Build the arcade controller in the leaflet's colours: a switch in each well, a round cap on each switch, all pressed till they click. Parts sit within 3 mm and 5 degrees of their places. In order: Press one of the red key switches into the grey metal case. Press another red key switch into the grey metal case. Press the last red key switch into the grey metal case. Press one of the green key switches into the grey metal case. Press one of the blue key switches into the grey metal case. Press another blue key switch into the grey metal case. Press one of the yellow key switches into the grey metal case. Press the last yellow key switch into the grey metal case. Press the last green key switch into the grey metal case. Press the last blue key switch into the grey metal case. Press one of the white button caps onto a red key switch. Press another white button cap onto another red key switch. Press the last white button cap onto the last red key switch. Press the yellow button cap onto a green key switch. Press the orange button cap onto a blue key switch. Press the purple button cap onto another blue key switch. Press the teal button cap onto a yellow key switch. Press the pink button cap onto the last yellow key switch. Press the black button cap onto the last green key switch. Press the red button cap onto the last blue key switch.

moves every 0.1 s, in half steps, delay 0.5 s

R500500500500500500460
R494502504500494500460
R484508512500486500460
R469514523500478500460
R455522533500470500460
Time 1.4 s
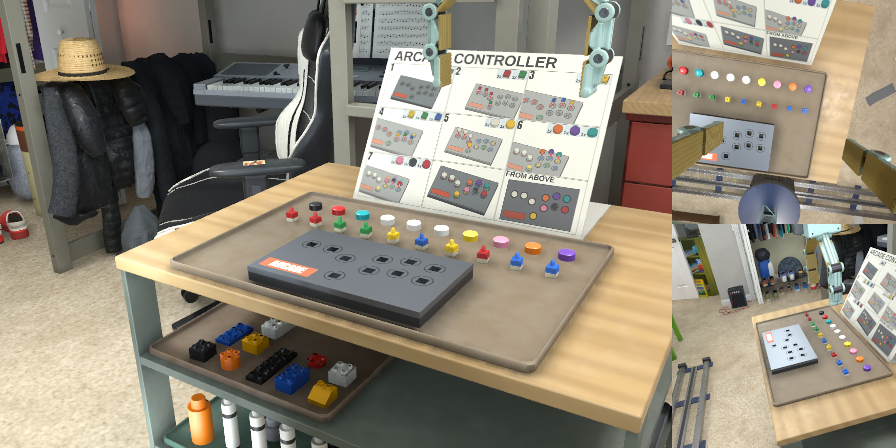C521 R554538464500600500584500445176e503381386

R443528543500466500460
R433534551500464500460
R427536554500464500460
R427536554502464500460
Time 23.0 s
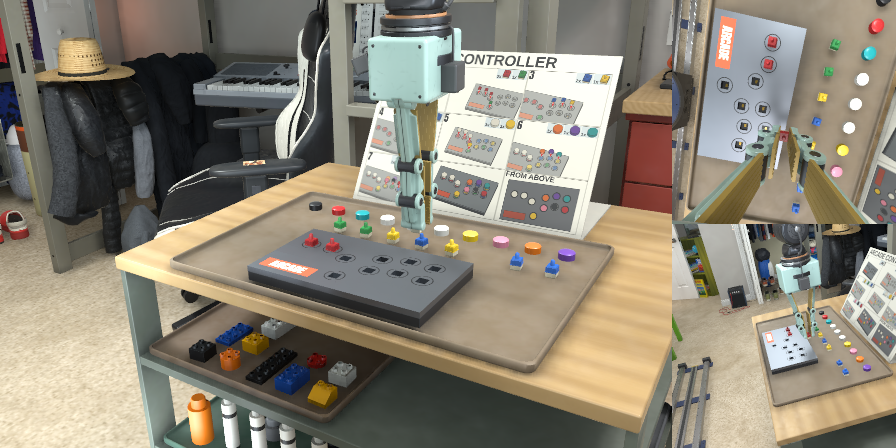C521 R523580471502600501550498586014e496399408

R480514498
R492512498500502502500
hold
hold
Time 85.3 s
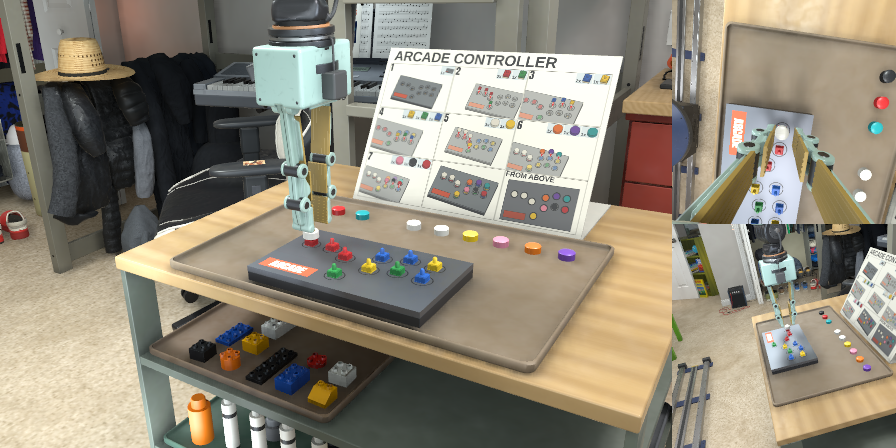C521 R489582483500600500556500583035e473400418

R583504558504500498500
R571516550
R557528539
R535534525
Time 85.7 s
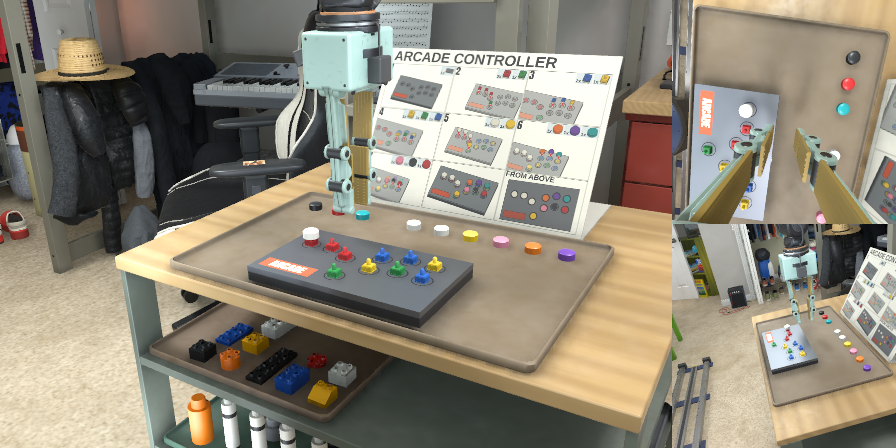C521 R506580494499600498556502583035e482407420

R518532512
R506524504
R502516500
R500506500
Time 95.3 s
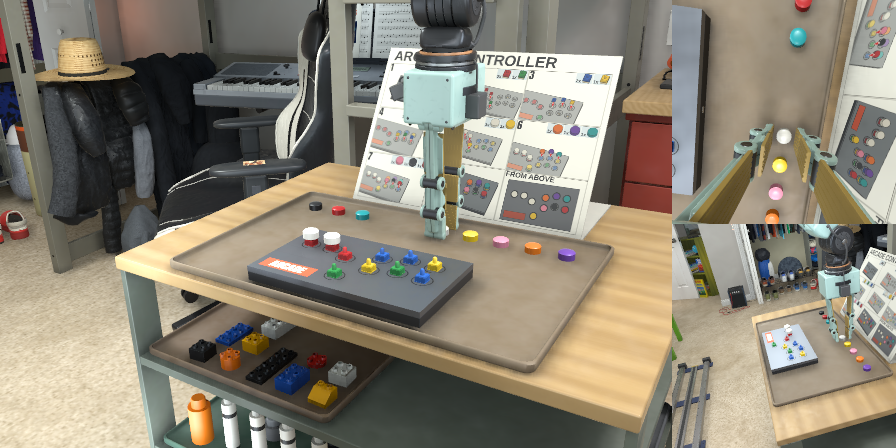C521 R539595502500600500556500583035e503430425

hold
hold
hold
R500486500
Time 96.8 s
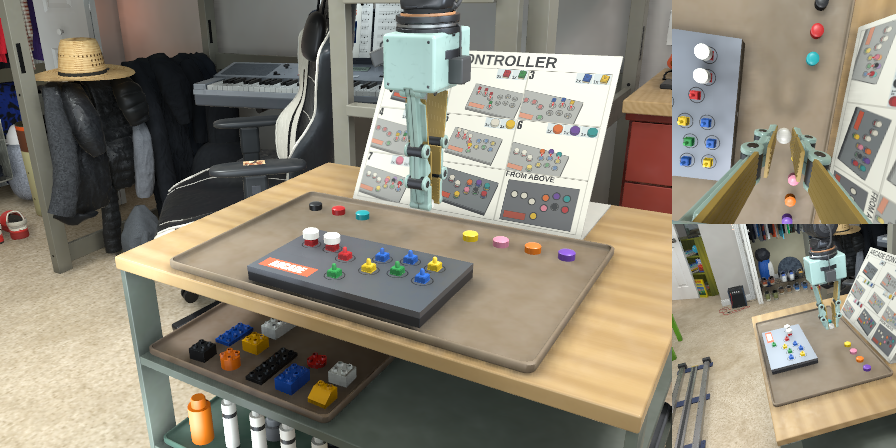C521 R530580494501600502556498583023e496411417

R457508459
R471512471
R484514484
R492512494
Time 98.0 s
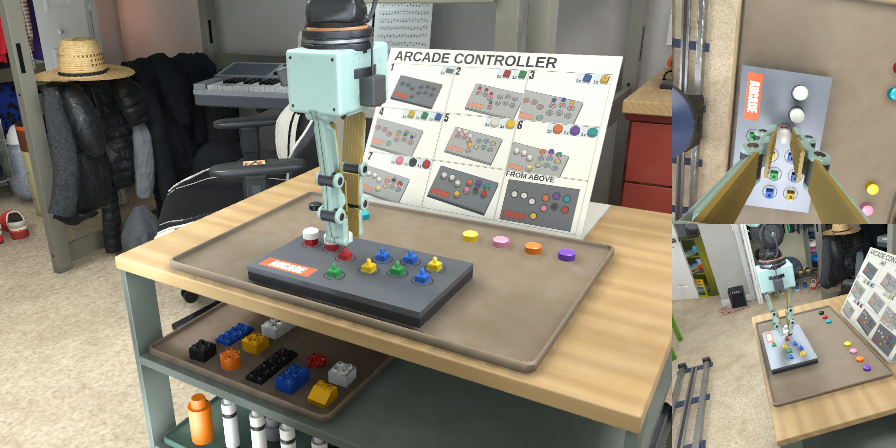C521 R500582468500600500556500583023e481396412

R500512500
R500512500
R500510500
R500512500
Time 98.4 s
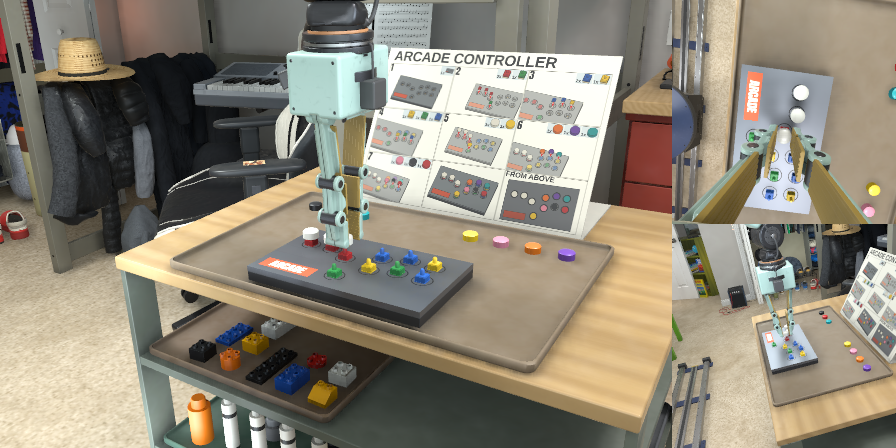C521 R500584468500600500556500583023e482397412

hold
hold
R500506500
R500500500500500500510
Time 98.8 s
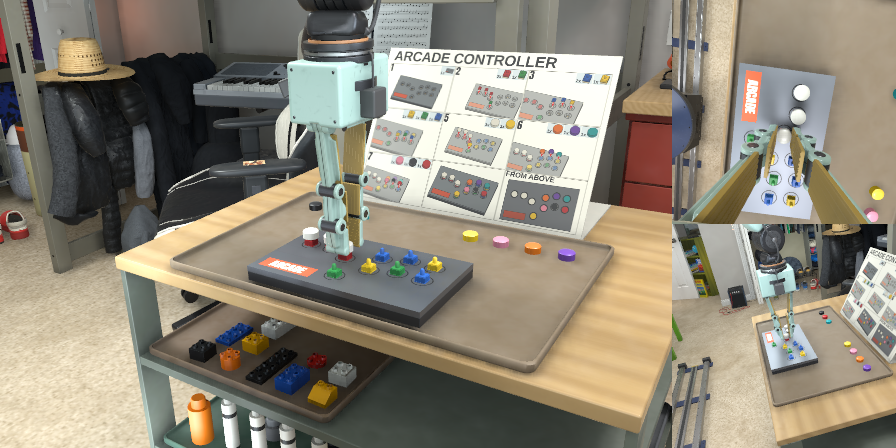C521 R500586468500600500556500583023e482398413

R500500500500500500505
hold
hold
R500498500
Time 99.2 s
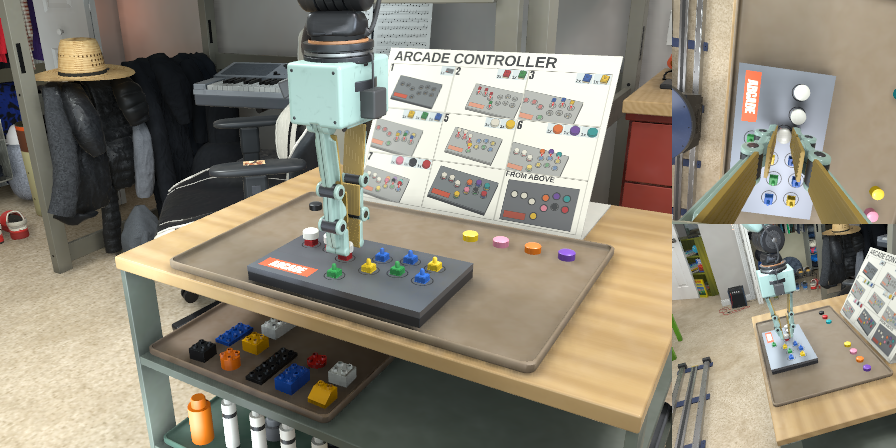C521 R500586468500600500556500583023e482399414

R500488500
R504476502500500500507
R522470514
R545474527
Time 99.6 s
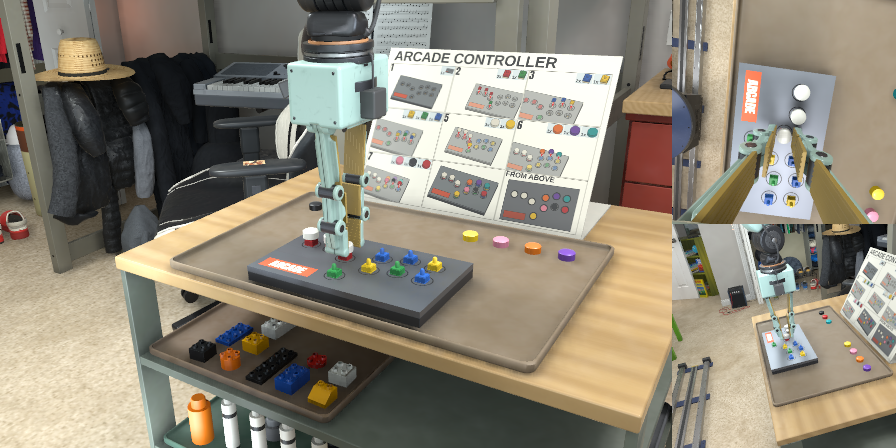C521 R500586468500600500556500583028e482398413

R565484537
R577494546
R583500548
R583502548
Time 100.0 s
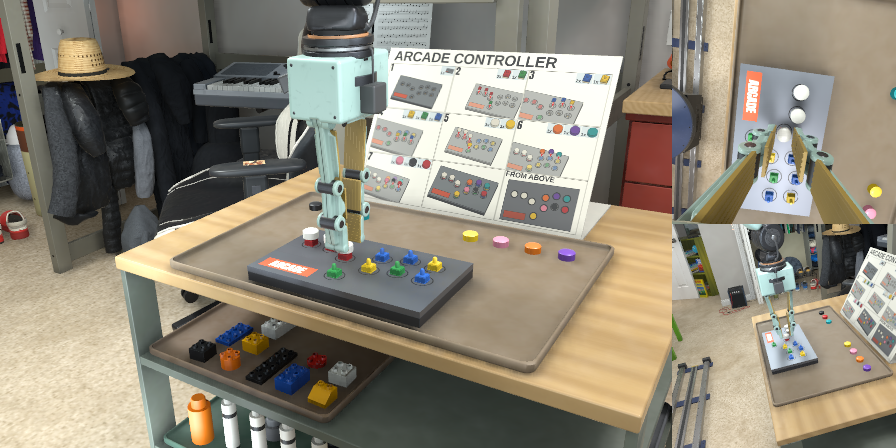C521 R500584468500600500556500583028e482397412

R583500548
R583502548
R583502548
R581506548
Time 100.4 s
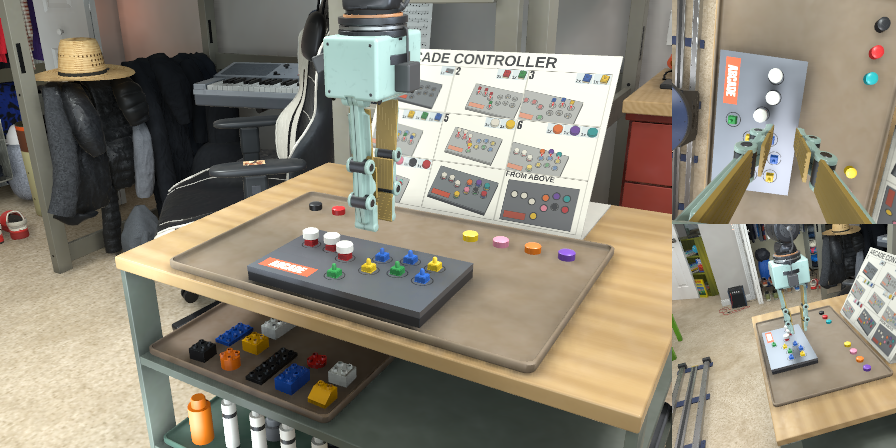C521 R513579476499600500556501583035e489399412

R569516541
R553528531
R534534519
R516532510
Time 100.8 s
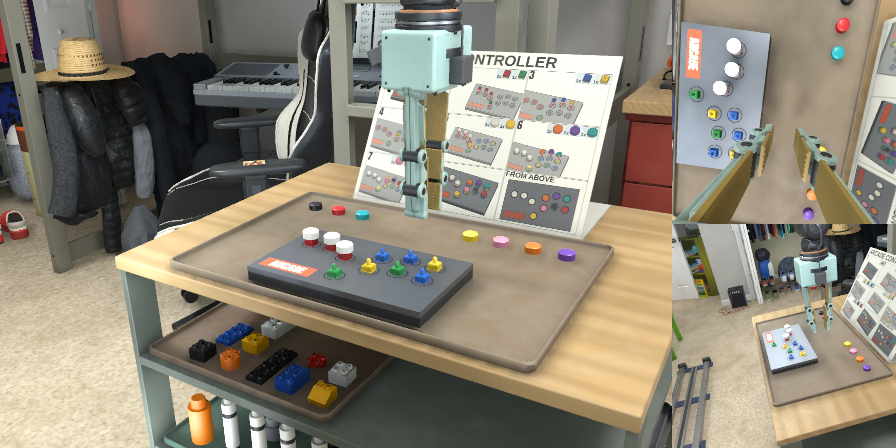C521 R532579486498600499556502583035e499408414

R504524502
R500514500
hold
hold
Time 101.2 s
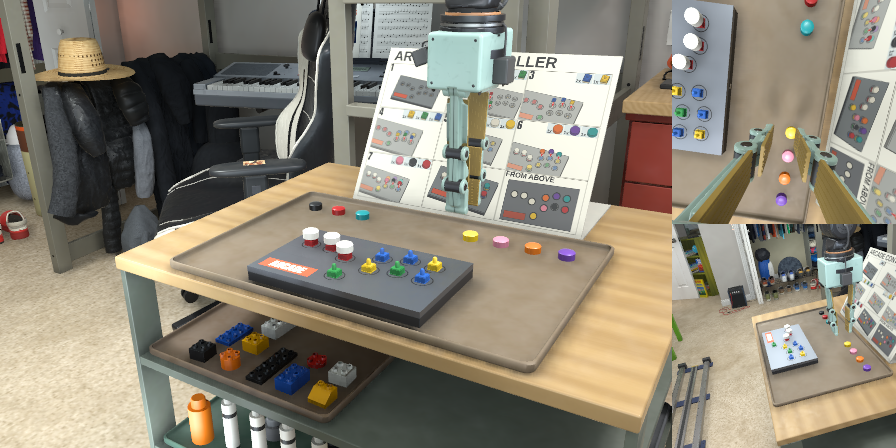C521 R547582494498600498556502583035e507420417

hold
hold
R500508502
R500518502
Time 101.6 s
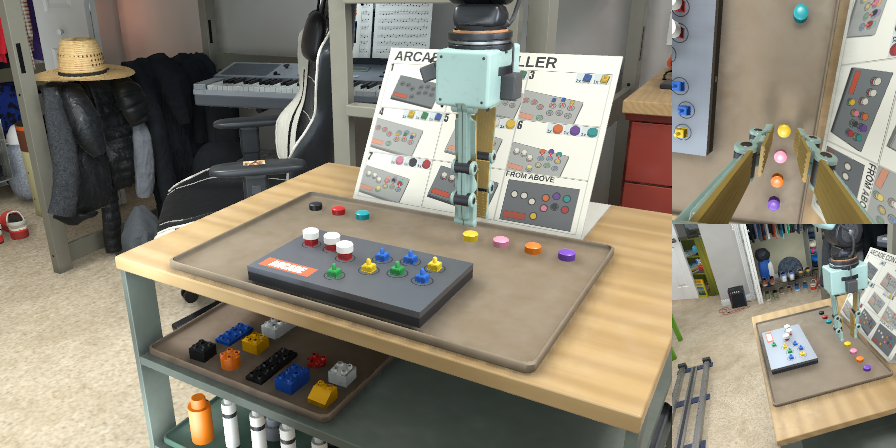C521 R550588496499600499556501583035e509424419

R500526500
R500526500
R500522500
R500518500
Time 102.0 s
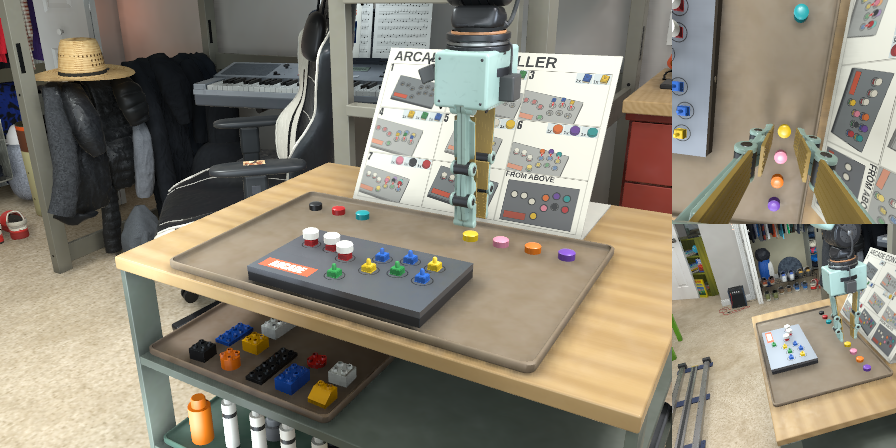C521 R549588495500600500556500583035e509423419

R500510500
R500504500
hold
R500500500500500500465
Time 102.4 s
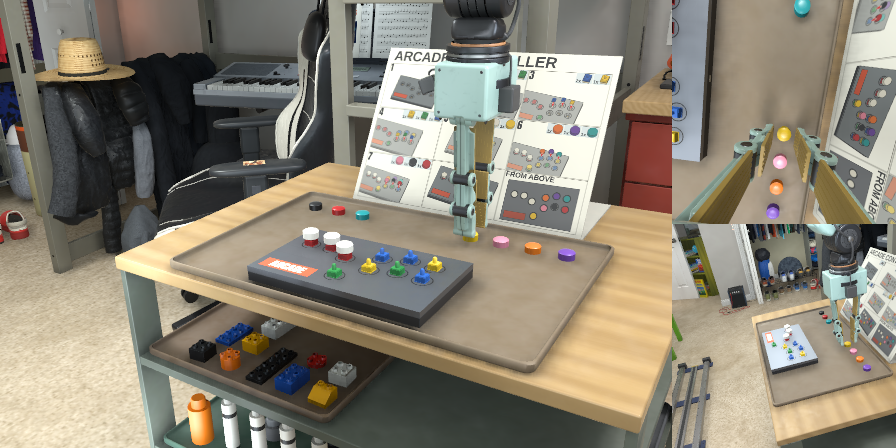C521 R549593496500600500556500583035e510427420

hold
hold
hold
hold
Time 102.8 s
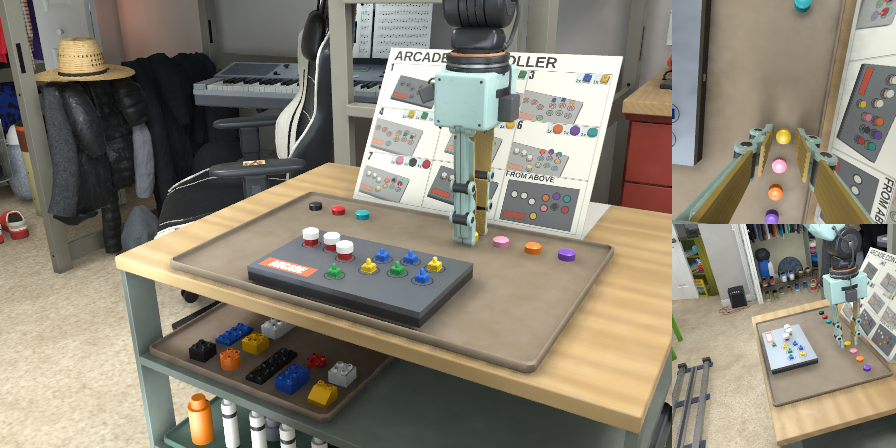C521 R549595496500600500556500583035e510429421

hold
hold
hold
R500488500
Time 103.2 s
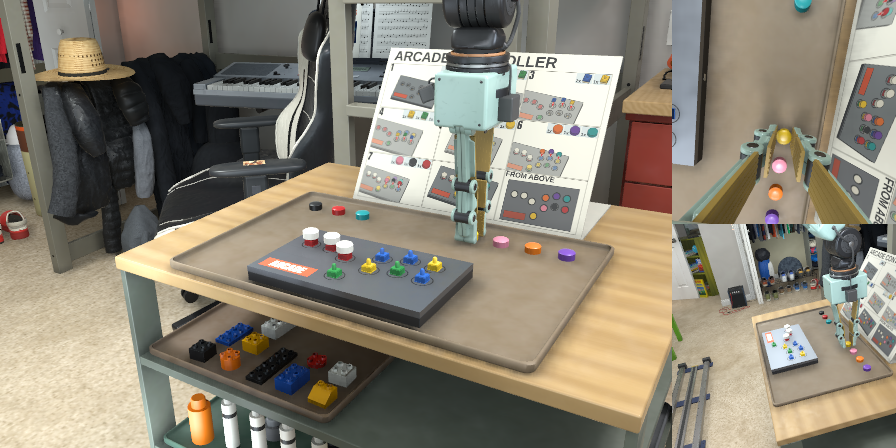C521 R549595496500600500556500583023e510429421

R498472498
R492450494
R482438486
R461442469
R443454453
R431474445
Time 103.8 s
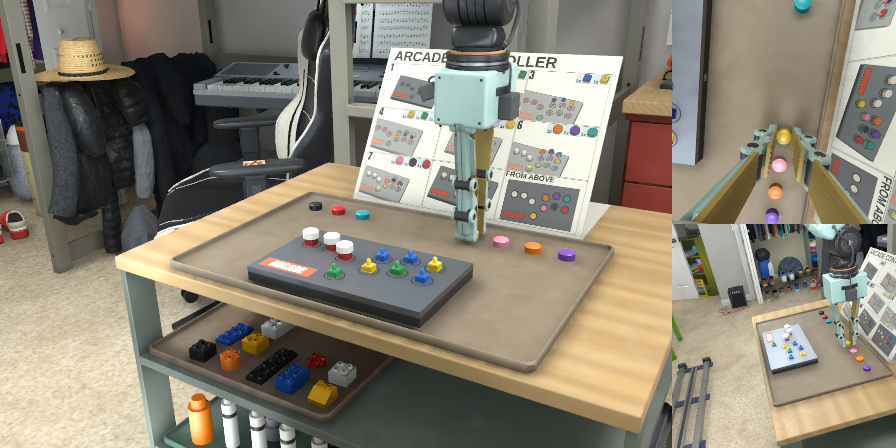C521 R549594496500600500556500583023e510428421

R425490438
R421502438
R421502438
R423500438
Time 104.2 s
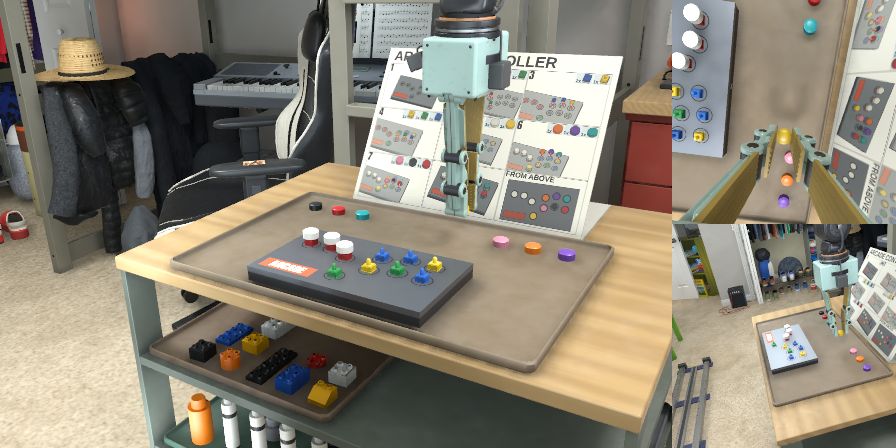C521 R543582491500600501556499583023e506416416

R423500436
R423500436
R423500440
R431502445
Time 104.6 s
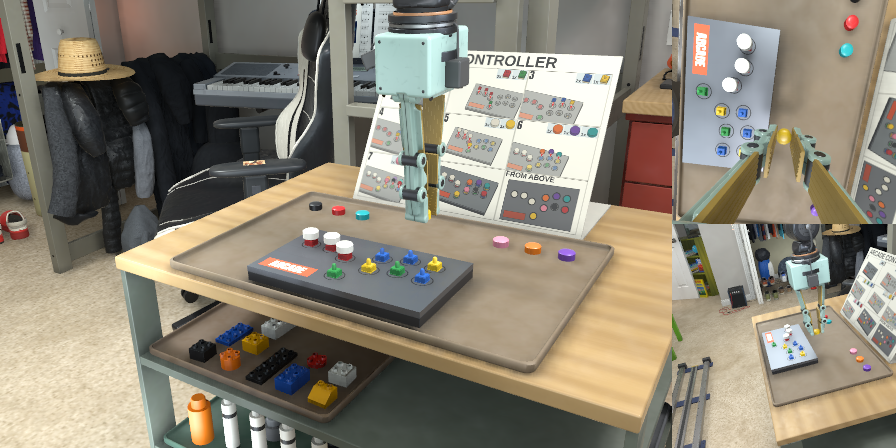C521 R526579478501600502556498583023e497403411

R443504455
R459510467
R472514477
R486512488
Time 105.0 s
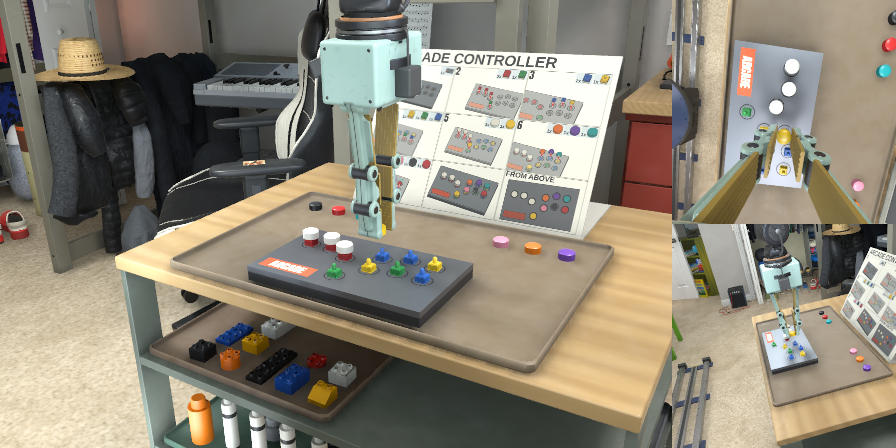C521 R509579464501600501556498583023e488394408

R494508496
R498506498
hold
hold
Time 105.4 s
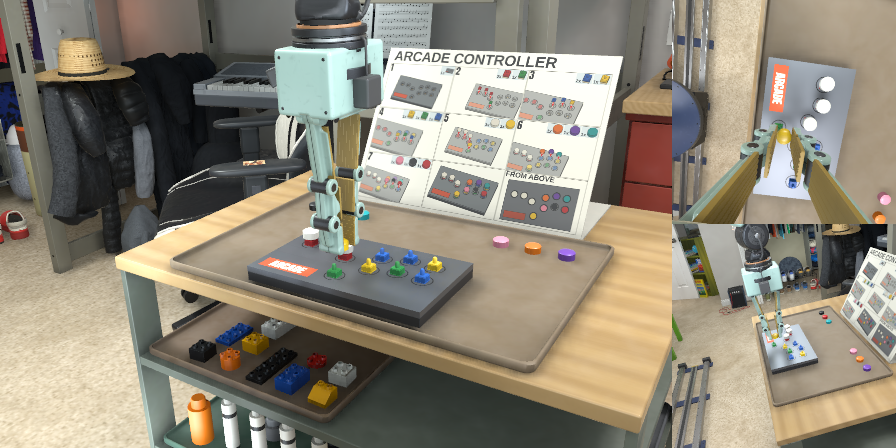C521 R497581455501600501556499583023e481390406

hold
R500506500
R500512500
R500514502
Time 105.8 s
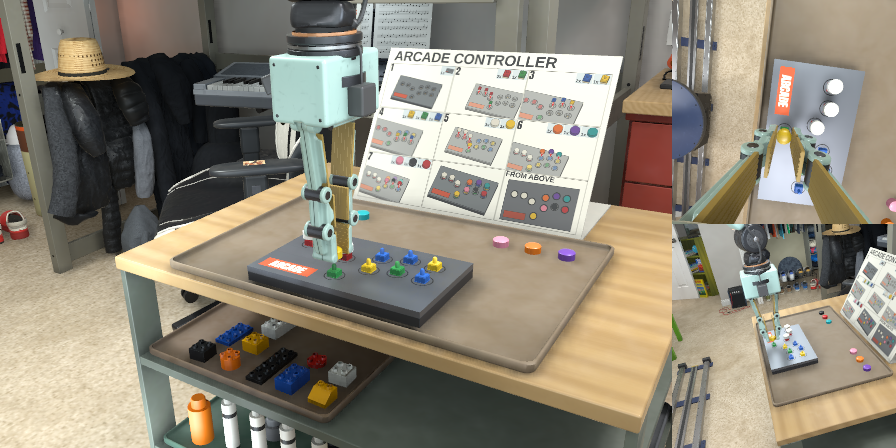C521 R496582454500600500556500583023e480391407

R500512502
R500510500
R500510500
R500510500
R500512500
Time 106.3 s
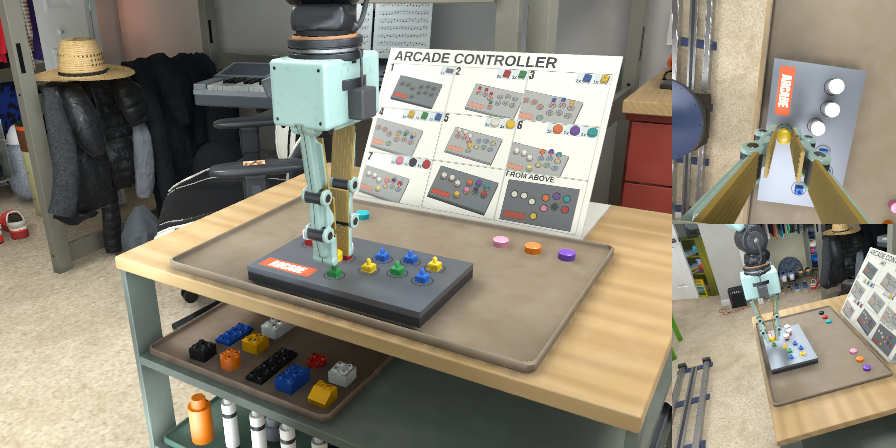C521 R496584454500600500556501583023e481392408

hold
R500512500
hold
hold
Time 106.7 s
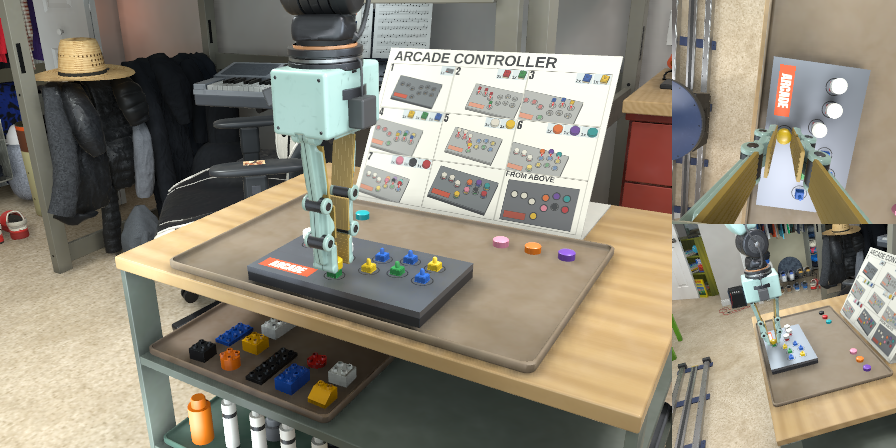C521 R496586454500600500556500583023e481393410

R500506500
R500500500500500498510
R500500500500500500505
hold
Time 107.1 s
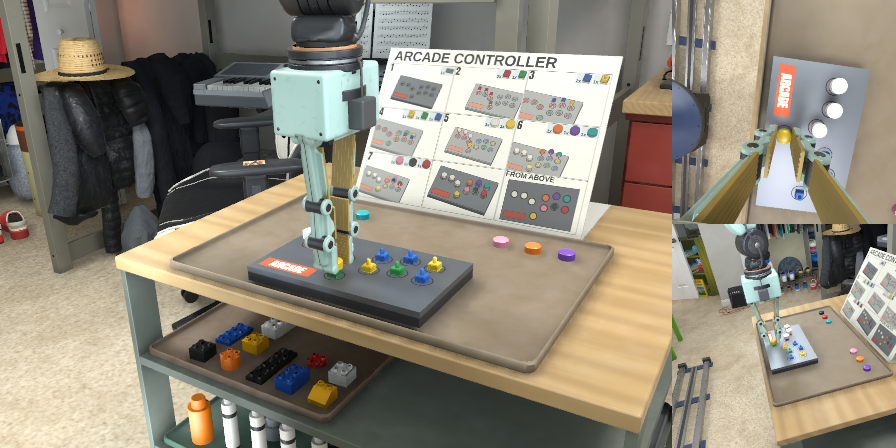C521 R496586454500600500556500583023e481394410

hold
R500496500
R500484500
R506474502500500500507
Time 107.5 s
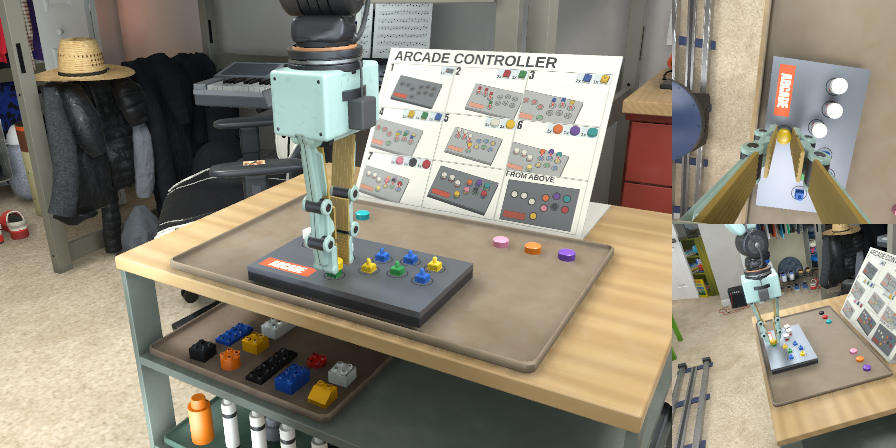C521 R496586454500600500556500583023e481393410

R530470513
R560476523
R583486532
R597494538500500500500
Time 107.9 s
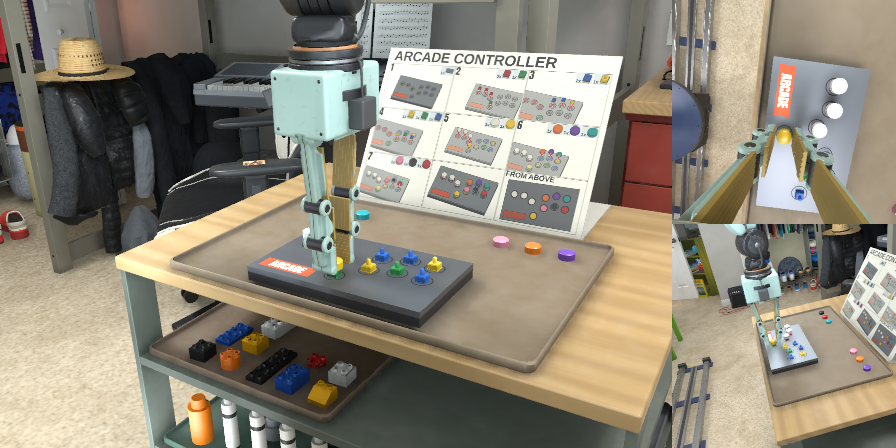C521 R496586454500600500556500583028e481393410

R603500540
R603500540
R603502540
R605502540
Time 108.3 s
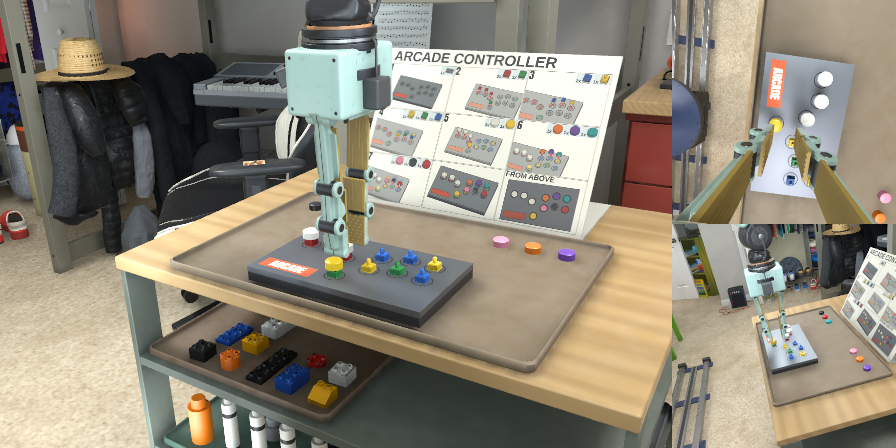C521 R503580457500600500556500583035e484391406

R605502540
R603502542
R603502540
R601502540
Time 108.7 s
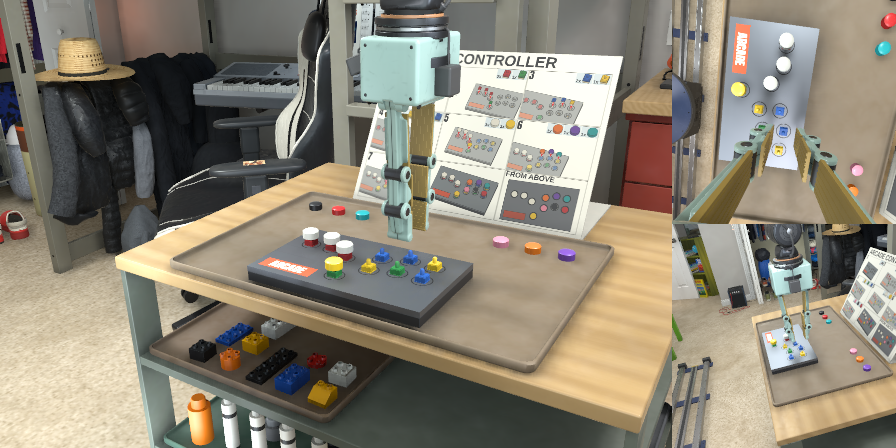C521 R525579465498600499555502583035e497397406

R589514534
R571526528
R546534519
R522534510
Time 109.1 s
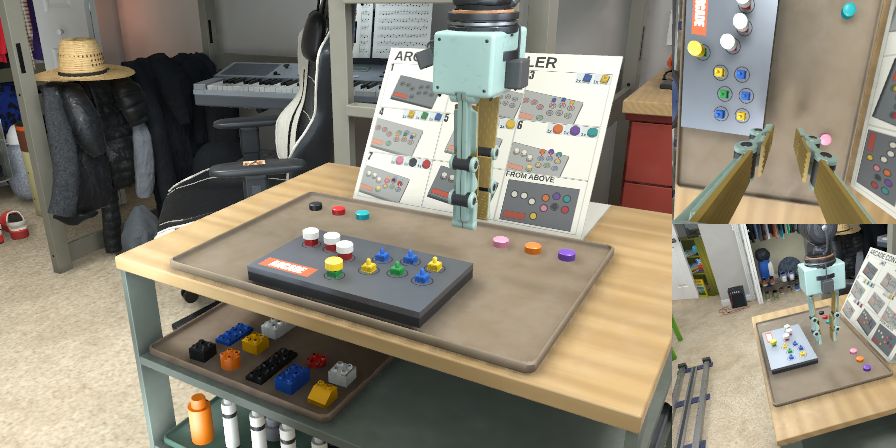C521 R548579473498600499555502583035e510406407

R506526504
R502516502
hold
R498502500
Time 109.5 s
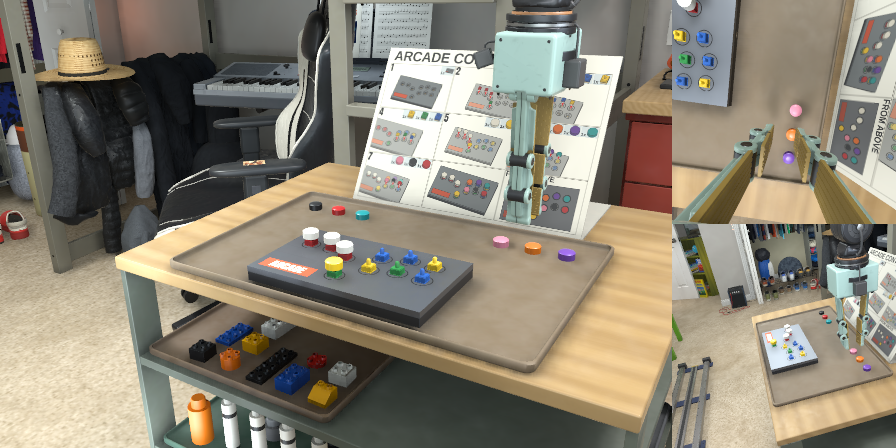C521 R567582480498600499555502583035e520418409

hold
R500500500
R500502500
R500508500
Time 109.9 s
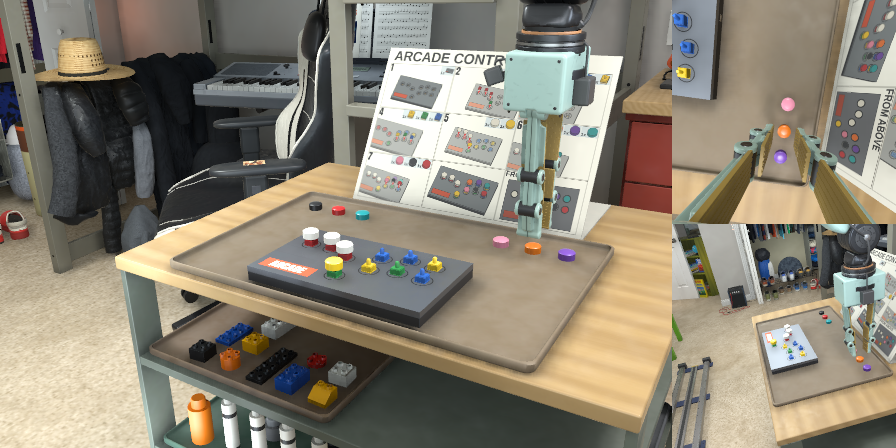C521 R570588482499600499556501583035e522423410

R500516500
R500524500
R500526500
R500524500
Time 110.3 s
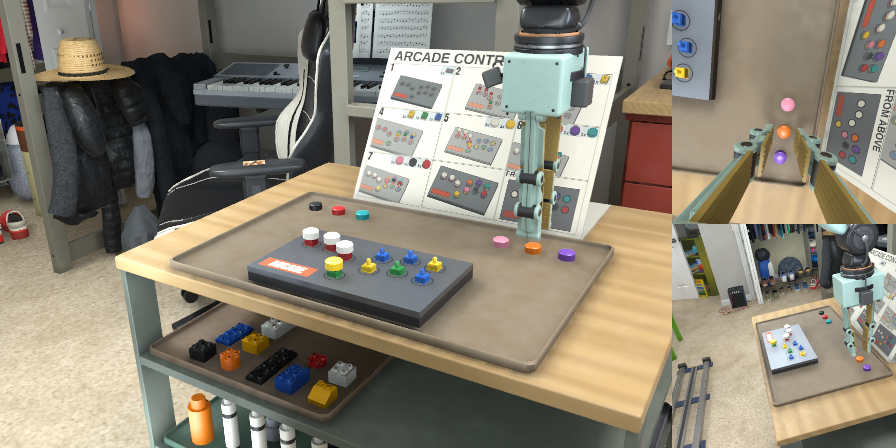C521 R570588482500600500556500583035e522423410

R500518500
R500510500
R500504500
hold
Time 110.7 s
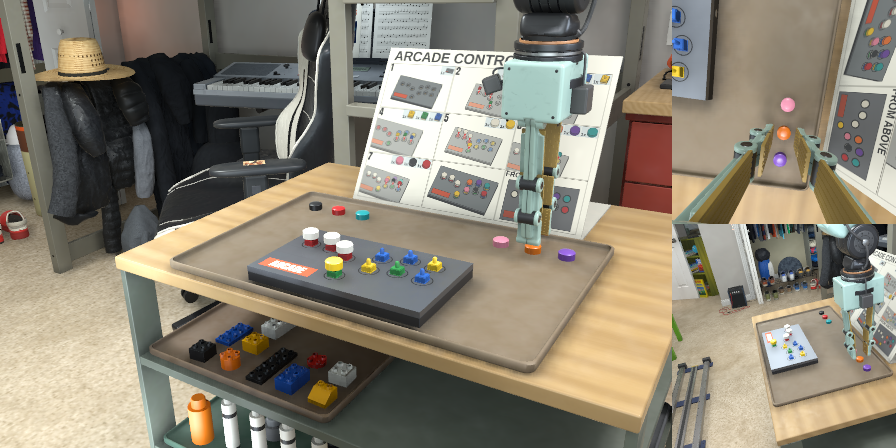C521 R570591482500600500556500583035e523425411

R500500500500500500465
hold
hold
hold
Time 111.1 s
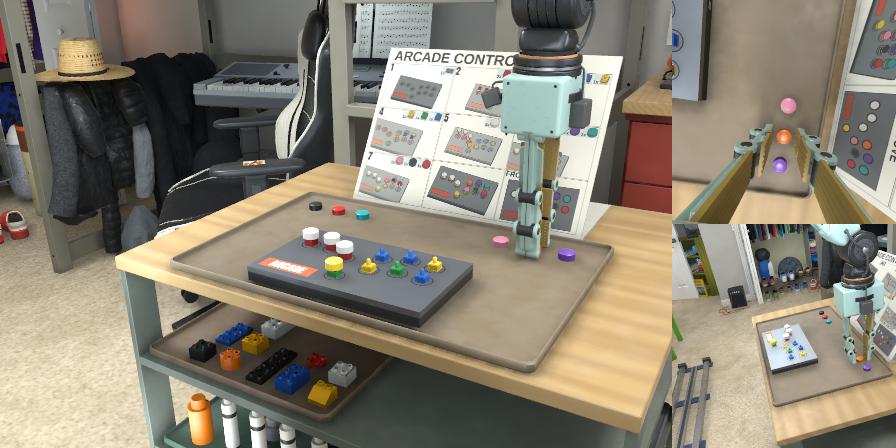C521 R570595482500600500556500583035e523428412

hold
hold
R500486500
R498470500
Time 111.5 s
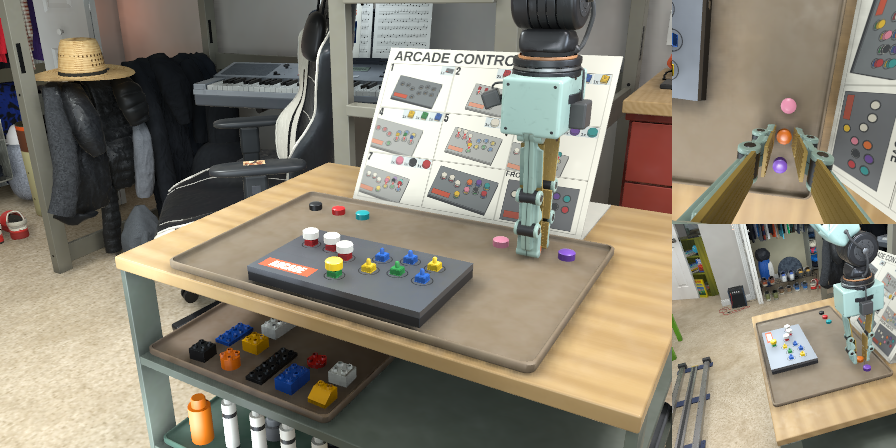C521 R570595482500600500556500583023e523428412

R490448498
R476440493
R448442485
R422456476
R407478472
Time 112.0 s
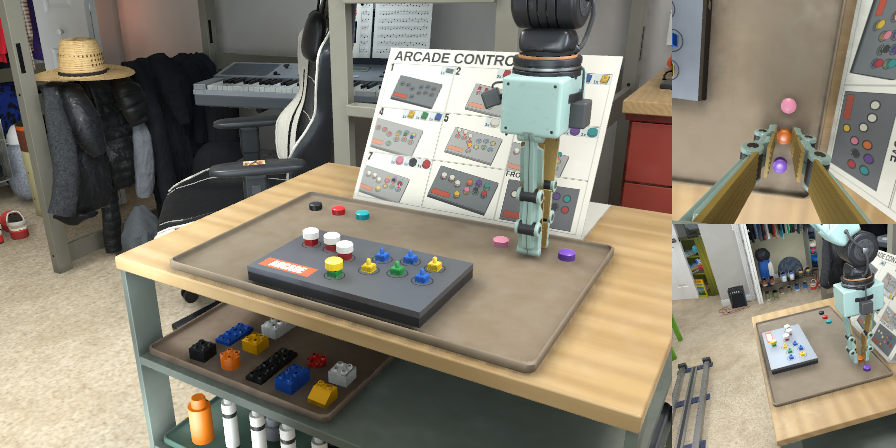C521 R570594482500600500556500583023e523427412

R403492472
R401500472
R401500470
R401500470
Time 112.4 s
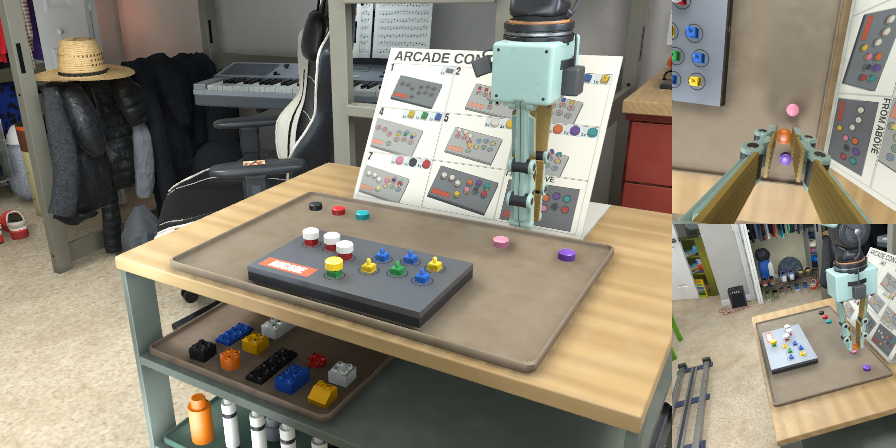C521 R564582480500600501556499583023e518415408

R403502470
R413502474
R426504478
R446510485
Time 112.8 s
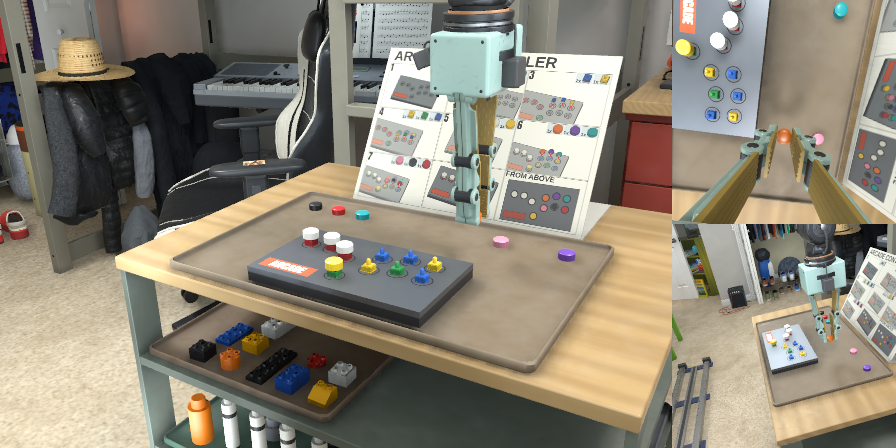C521 R543579474501600501556498583023e506404407

R464512489
R480514494
R492510498
hold
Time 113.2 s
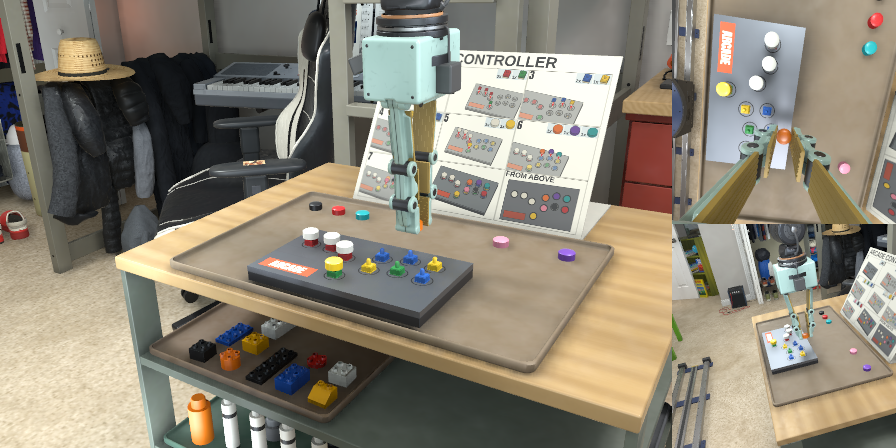C521 R522579468501600501556498583023e494397408

hold
hold
R500508502
R500514502
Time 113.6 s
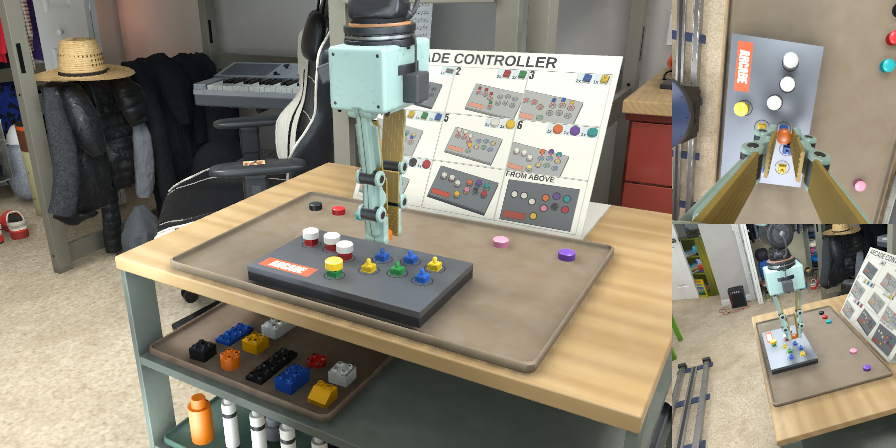C521 R513582466500600500556500583023e489396409

R500514500
R498510500
R500512500
R500514500
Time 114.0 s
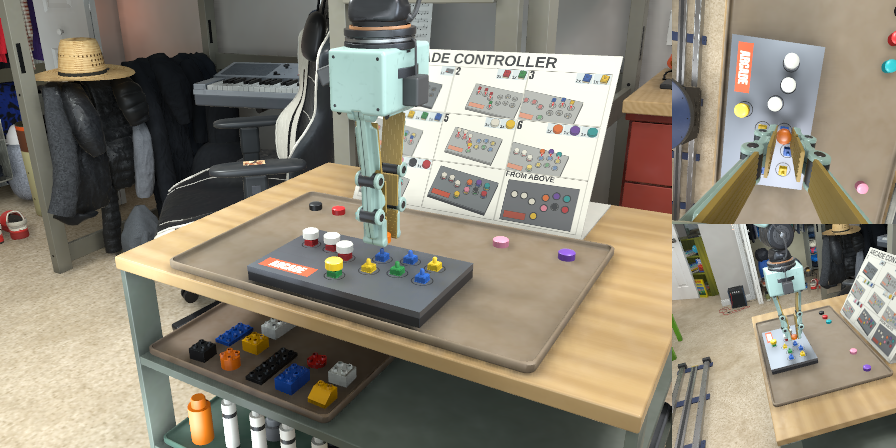C521 R513582466500600500556500583023e490397409

R500512500
R500512500
hold
hold
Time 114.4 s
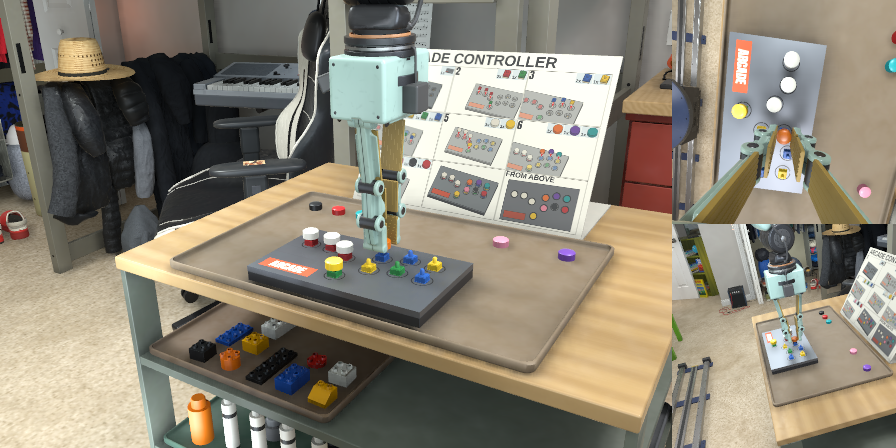C521 R513585466500600500556500583023e490399411

R500506500
R500502500500500500510
R500500500500500500505
hold
